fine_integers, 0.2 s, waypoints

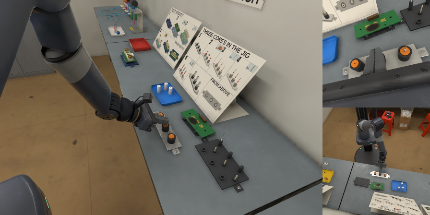R 580 171 59, 82 -21 -54, -25 -97 0, 0. Base. Camera 289 -196 516, 46 62 -64, 82 -57 3
57994,17094,5891,26316,-3409,14462,21,0,0,0

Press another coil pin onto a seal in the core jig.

58005,17066,5565,26427,-3390,14284,0,10,14,0
